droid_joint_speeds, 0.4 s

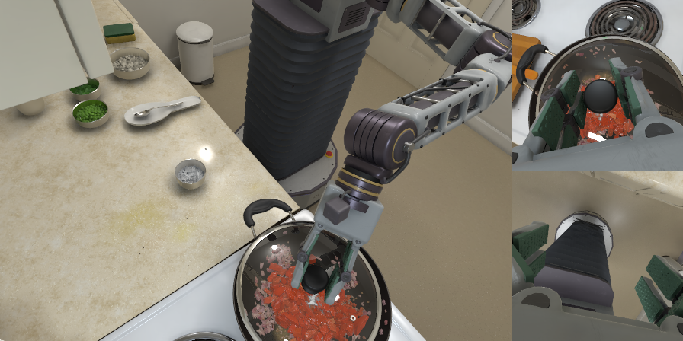R joints 121 33 -84 113 -57 100 -95, 376 -28 315, 0 0 -100, 0 -100 0, 112. L joints 83 81 -78 82 63 -57 -143, 672 705 159, 61 34 -72, 49 -87 1, 40. Torso joints 341. Camera 869 752 637, -40 -44 -80, -81 58 8

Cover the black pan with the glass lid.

[0.00, 0.00, 0.00, 0.00, 0.00, 0.00, 0.00, 0.00, -0.01, 0.04, 0.00, 0.01, 0.02, 0.01, -0.02, 0.99, 0.000]
